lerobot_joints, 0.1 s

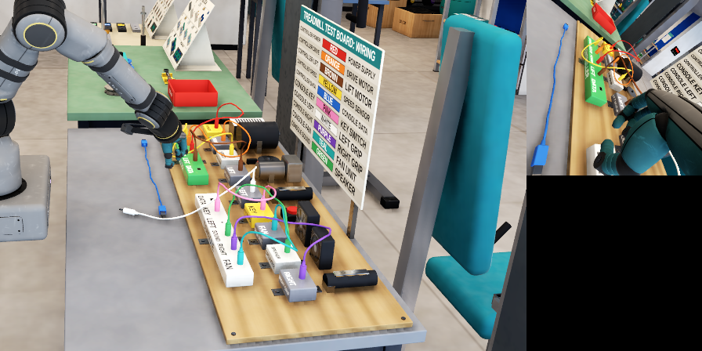R joints 51 34 57 123 41 16 -99, 462 117 932, 9 11 -99, 57 81 14, 10, tips 15 23 91, 15 55 92, 6 37 62. Torso joints 576. Base. Camera 242 -1388 1542, 26 89 -38, 97 -25 7
{"j1.pos": 50.9, "j2.pos": 33.9, "j3.pos": 56.8, "j4.pos": 122.8, "j5.pos": 41.4, "j6.pos": 15.6, "j7.pos": -98.9, "grip.pos": 13, "thumb_x.pos": 14.6, "thumb_y.pos": 23.0, "thumb_z.pos": 90.6, "index_x.pos": 14.5, "index_y.pos": 55.4, "index_z.pos": 91.9, "middle_x.pos": 5.5, "middle_y.pos": 36.5, "middle_z.pos": 61.8, "t1.pos": 576.4, "forward.pos": 0.0, "left.pos": 0.0, "turn_left.pos": 0.0}

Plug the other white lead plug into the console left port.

{"j1.pos": 44.7, "j2.pos": 38.7, "j3.pos": 44.4, "j4.pos": 118.8, "j5.pos": 36.5, "j6.pos": 33.7, "j7.pos": -88.6, "grip.pos": 13, "thumb_x.pos": 14.6, "thumb_y.pos": 22.7, "thumb_z.pos": 90.7, "index_x.pos": 14.5, "index_y.pos": 55.5, "index_z.pos": 92.0, "middle_x.pos": 5.5, "middle_y.pos": 36.7, "middle_z.pos": 61.7, "t1.pos": 576.3, "forward.pos": -0.1, "left.pos": 0.0, "turn_left.pos": 0.0}
